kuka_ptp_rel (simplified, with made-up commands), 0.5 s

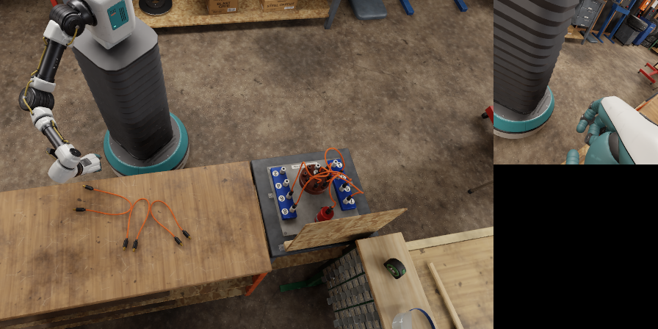R joints 10 54 79 89 -104 -87, 315 -467 909, -19 1 -98, 5 100 0, 14, tips 17 27 106, 17 68 108, 7 43 74, -10 40 66, -22 39 59. Torso joints 436. Base. Camera 1175 -652 2387, -23 40 -89, 75 65 10

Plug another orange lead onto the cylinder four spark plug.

PTP_REL {A1 -0.02, A2 -0.05, A3 0.08, A4 -0.05, A5 0.03, A6 0.07}
GRIP(14.0)
SET_base({forward -51.0, left -83.9, turn_left 8.09})
